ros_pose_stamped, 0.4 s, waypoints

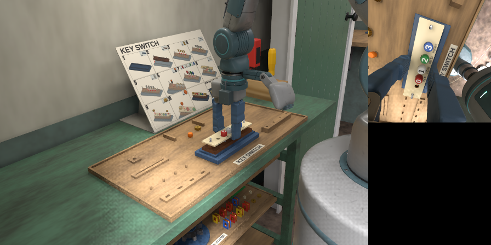R 434 58 56, 0 -1 -100, -92 -39 1, 43. Camera -243 485 442, 85 -35 -40, -41 -91 -6
pose: {position: {x: 0.4343, y: 0.0584, z: 0.0559}, orientation: {x: 0.834, y: -0.551, z: 0.002, w: 0.006}}
gripper: {position: 0.0430}

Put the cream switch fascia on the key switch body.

pose: {position: {x: 0.4344, y: 0.0582, z: 0.0557}, orientation: {x: 0.834, y: -0.552, z: -0.002, w: 0.005}}
gripper: {position: 0.0580}
